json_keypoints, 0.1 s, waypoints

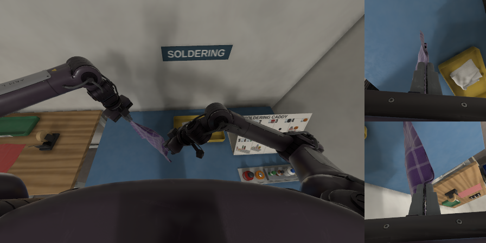R 334 71 331, 12 60 -79, -85 47 22, 2. L 464 268 336, 8 -8 -99, 83 -54 11, 2. Base. Head 0 57. Camera 126 -1 844, 54 0 -84, 0 -100 0
{"right": {"points": [319.9, -1.1, 426.0, 344.0, 65.7, 328.6, 324.8, 76.2, 333.6]}, "left": {"points": [455.2, 277.7, 455.0, 473.7, 261.6, 337.0, 455.0, 273.8, 334.6]}, "base": [0.0, 0.0, 0.000], "head": [0.001, 1.000]}

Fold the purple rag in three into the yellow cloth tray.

{"right": {"points": [319.5, -1.0, 426.4, 343.7, 65.3, 328.7, 324.7, 75.9, 333.8]}, "left": {"points": [455.6, 277.2, 455.1, 474.0, 261.0, 337.1, 454.7, 273.5, 334.6]}, "base": [17.8, -43.1, 0.021], "head": [0.004, 0.999]}
